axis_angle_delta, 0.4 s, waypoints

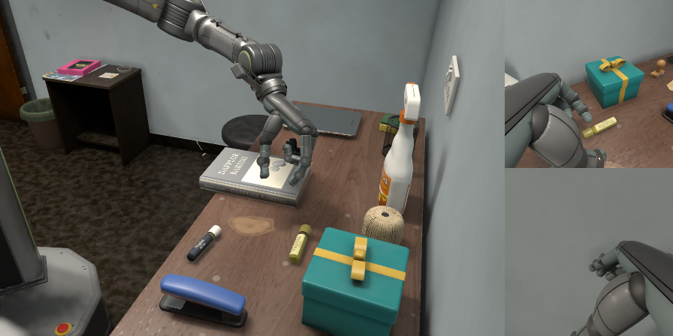R 703 -277 309, 88 45 -14, 46 -89 3, 114, tips 18 -13 147, 25 124 148, 5 125 149, -15 125 145, -33 123 122. L 596 678 125, 33 -40 -85, -82 -57 -5, 29, tips 18 -21 148, 19 -83 148, 7 -52 87, -12 -48 78, -25 -46 71. Camera 1205 331 574, -77 36 -53, 43 90 0

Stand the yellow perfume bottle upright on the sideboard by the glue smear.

right position: 0.0 0.0 0.0; rotation: 0.66 -0.71 0.26 0.1
left position: 5.0 3.4 -4.9; rotation: -0.55 -0.25 0.80 12.8; gripper: 2.9; thumb: 0.0 -0.2 0.0; index: -0.1 -0.5 0.1; middle: 0.0 0.0 0.1; ring: 0.0 0.0 0.1; little: 0.0 0.0 0.0
